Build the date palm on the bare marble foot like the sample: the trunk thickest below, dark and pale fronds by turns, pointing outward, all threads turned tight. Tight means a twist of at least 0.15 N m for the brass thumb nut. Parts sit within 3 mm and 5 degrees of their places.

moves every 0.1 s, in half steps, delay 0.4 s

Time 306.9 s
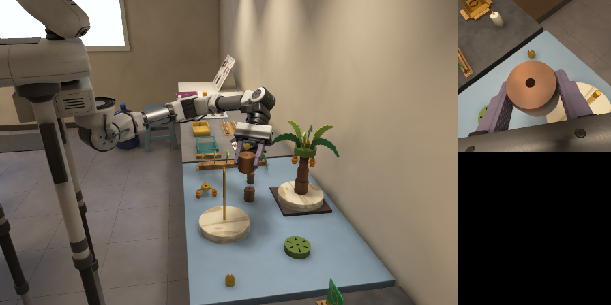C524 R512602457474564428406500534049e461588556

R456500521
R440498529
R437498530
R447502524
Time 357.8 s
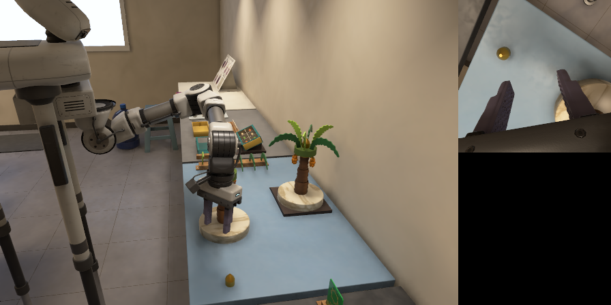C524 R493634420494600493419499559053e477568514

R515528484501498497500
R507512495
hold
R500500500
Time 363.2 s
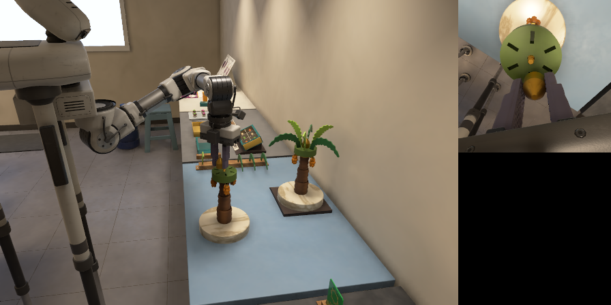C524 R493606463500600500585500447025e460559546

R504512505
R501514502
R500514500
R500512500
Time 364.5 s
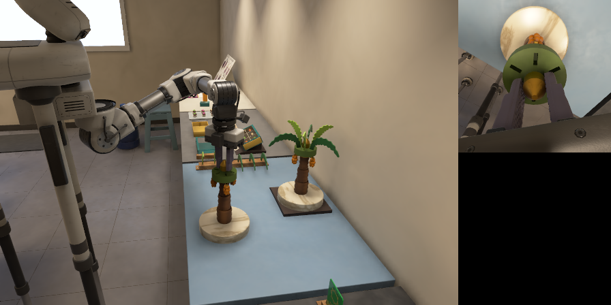C524 R496610468499600500579501439025e459563549

R499504503499614498500
R499504503499614498500e495496504
R500504504502612499500
R500504504502612499500e501506502
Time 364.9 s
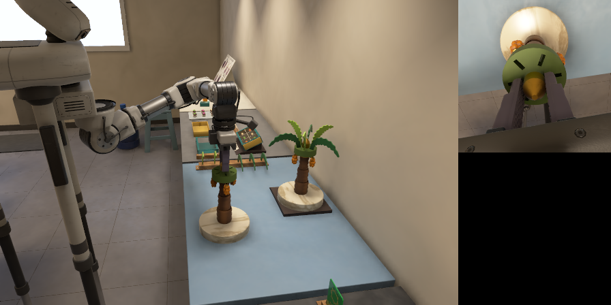C524 R496610468500600500512500401025e462570549

R501504504502614499500e499500503
R501504504502614499500
R501504504501612497500e497498503
R501504504501612497500e497498503
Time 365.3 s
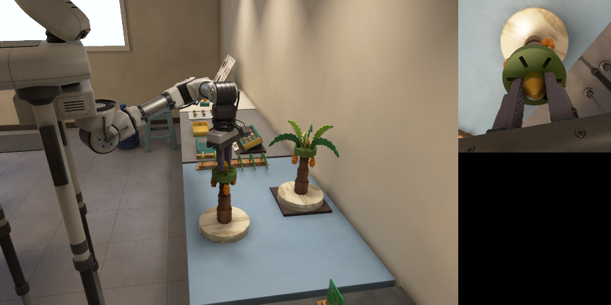C524 R496610468500600500437500423025e462570549

R501504504501614497500e495494504
R503504503501614497500e497498503
R503504503501612497500
R503504503501612497500e499500503
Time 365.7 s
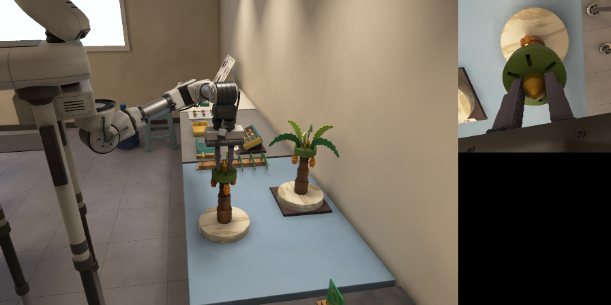C524 R496610468500600500400500492025e463571549

R503504503499614498500e499502503
R503504503499614496500e495496504
R505504502499612496500e497500503
R503504501499612498500
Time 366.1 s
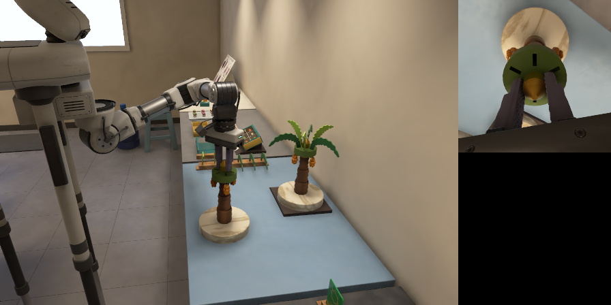C524 R496610468499600500425500566025e463571549

R503504501499614498500e499502503
R503504501499606498500
R503504501499568498500e499502503
R503504501499528498500
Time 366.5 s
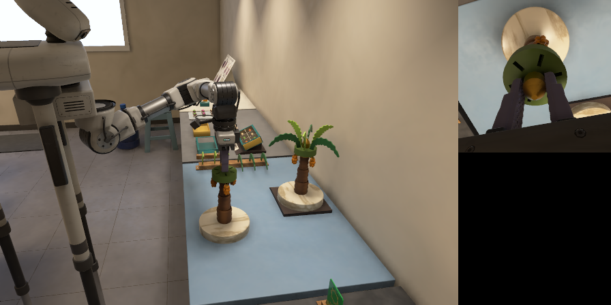C524 R496610468499600500496500600025e462570549

hold
hold
R500500500500500500500
hold
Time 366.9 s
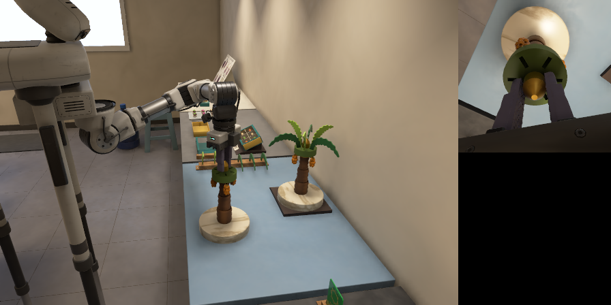C524 R496610468499600500559500580025e463571548

hold
hold
R500500500500500500510
hold
hold
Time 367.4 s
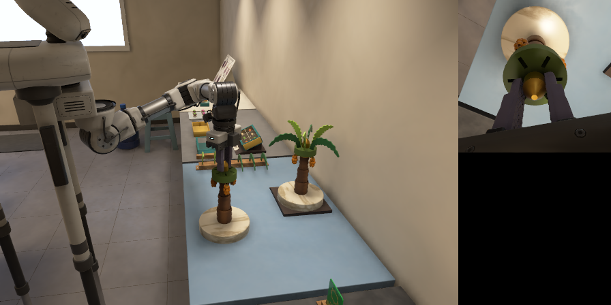C524 R496610468499600500562500579025e463571549

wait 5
R500500500500498500500
R502502499500464500500
R503504501500422500500
R503502501500398500500
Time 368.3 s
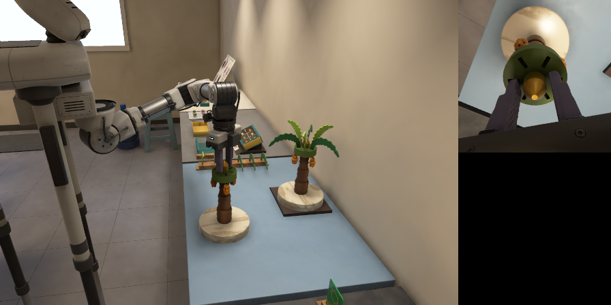C524 R496610468499600500562500579035e463571549

R501500502498392501500
R500500500498392501500
R500500500500392500500e491480499
R500500500500390500500e496488500
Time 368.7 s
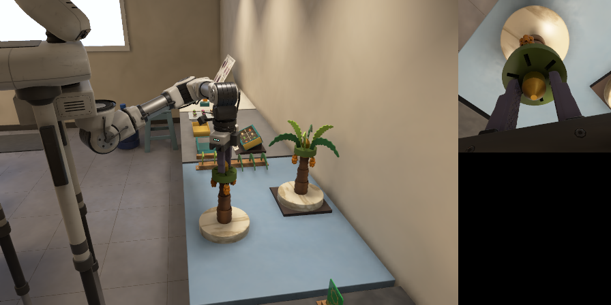C524 R497611468500600500530500595035e462569549

R500500500500390500500e498496501
R500500500498390501500e498498501
R500500500498392501500e500502500
R501500502500390500500e502504499
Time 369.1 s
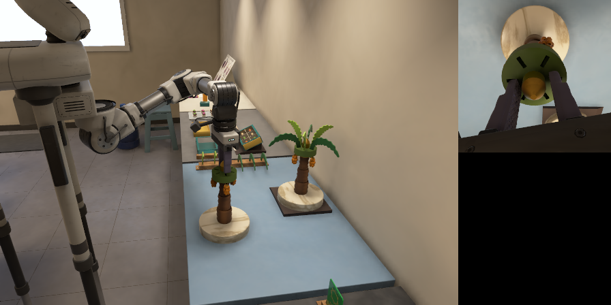C524 R497611468500600500454500589035e459563549

R501500502501390502500
R500500500498390501500e502502499
R500500500500392500500e500500500
R500502500500392500500e504510500
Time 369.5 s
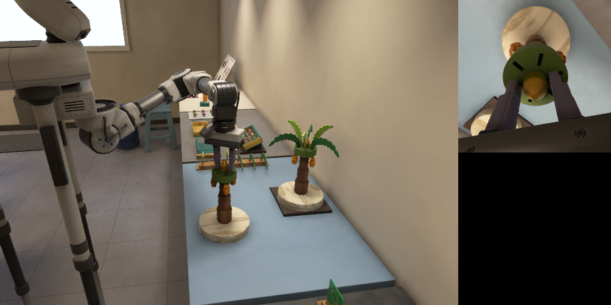C524 R497611468500600500405500531035e459562549

R500500500500390500500
R500500500498390501500e500500500
R500500500498390501500e500500500
R500500500499392503500e506512500
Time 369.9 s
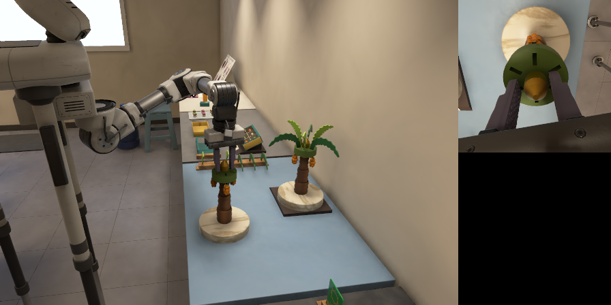C524 R497611468500600500411500454035e459562549

R500500500501392502500e502502499
R500500500500390500500e497494499
R500500500500390500500e498498501
R498500501500390500500e496492500
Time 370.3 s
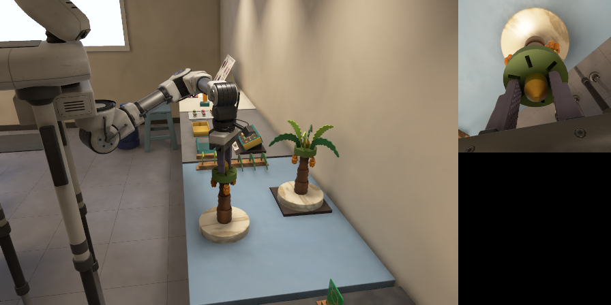C524 R497611468500600500470500405035e459562549

R500500500500394500500e503506501
R500500500500426500500
R500500500498468501500
hold
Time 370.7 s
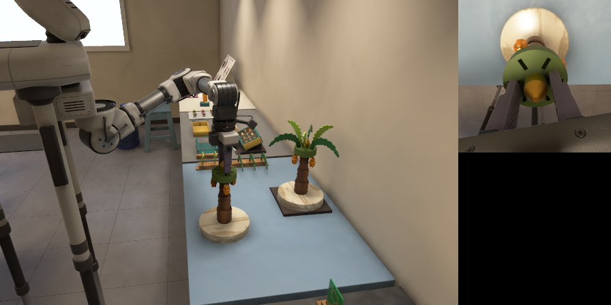C524 R497611468500600500546500411035e459562549

R500500500500500500465
hold
hold
hold
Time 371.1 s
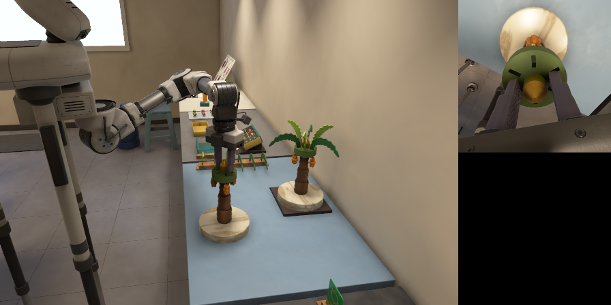C524 R497611468500600500579500439035e459562549

hold
hold
hold
hold
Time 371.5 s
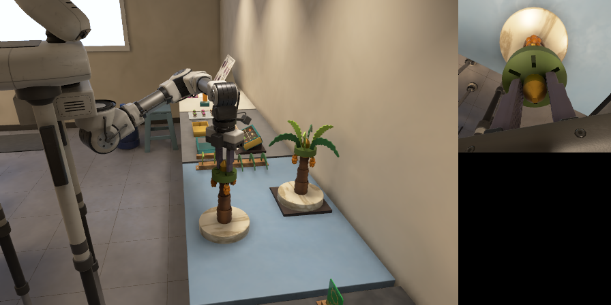C524 R497611468500600500579500438026e459562549

R500500500500544500500
R500500500500588500500e515536501
R500500500500608500500
R498500501502608499500
R499500503502608499500
R499500503502610499500e503506501
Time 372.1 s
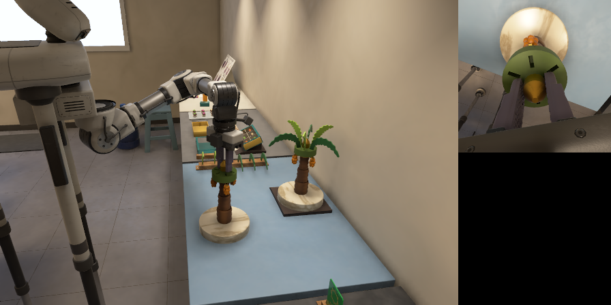C524 R497611468500600500565500424025e459563549

R499500503501610497500
R499500503501610497500e497498503
R500500504502608499500e497498503
R500500504502608499500e498496501
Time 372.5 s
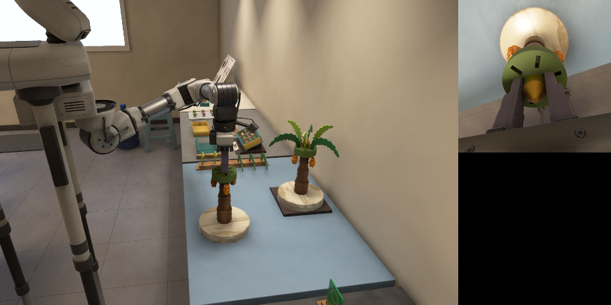C524 R497611468500600500493500400025e463571549

R500500504502610499500e495492504
R500500506501610497500
R500500506501608497500e497500503
R502500506501608497500e497496503
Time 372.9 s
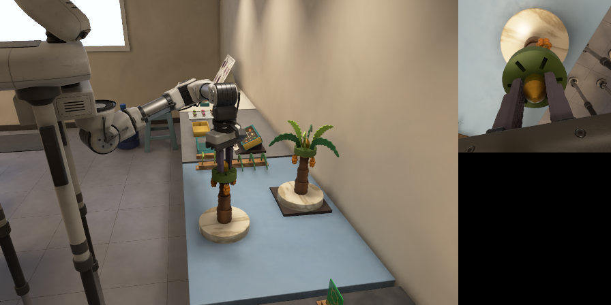C524 R497611467500600500424500435025e463571549

R502500506501610497500e498496501
R502500506501610497500e495494504
R504500505501608497500
R504500505500608496500e497498503
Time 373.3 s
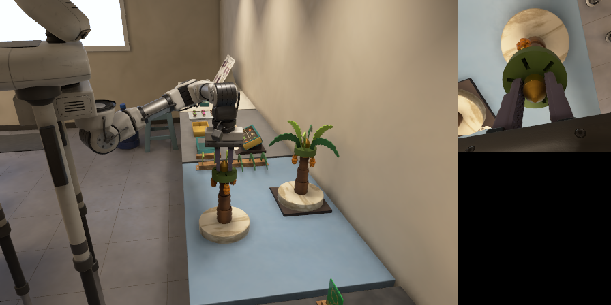C524 R496611467500600500400500508025e463572549

R504500505499608496500e495494504
R504500505499608496500
R506500504499608496500e497500503
R505500502499610498500e499500503
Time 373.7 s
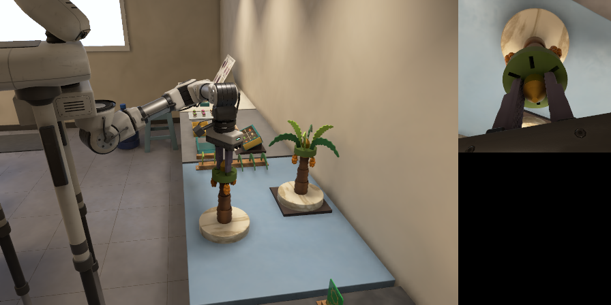C524 R496611467499600500435499576025e463571549

R505500502499610498500e495494504
R505500502499602496500e495494504
R505500502499564498500
R504500500499524498500
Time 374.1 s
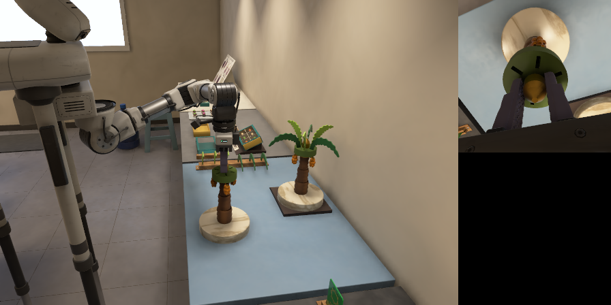C524 R496611468499600500508500600025e463572549

R504500500
hold
R500500500500500500500
hold
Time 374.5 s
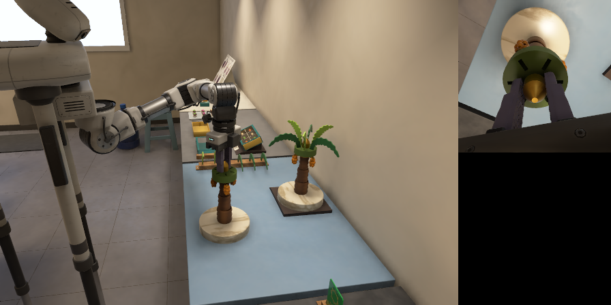C524 R496611468499600500561500579025e462571549

hold
hold
R500500500500500500510
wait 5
R500500500500496500500
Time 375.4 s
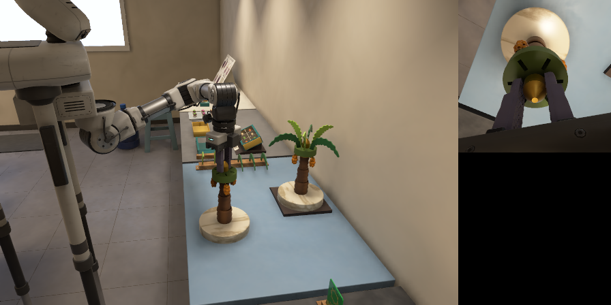C524 R496611468499600500562500578025e462571549

R502500499497464499500
R504500500497422499500
R504500500500398500500
R503500501501392502500
R500500500500390500500
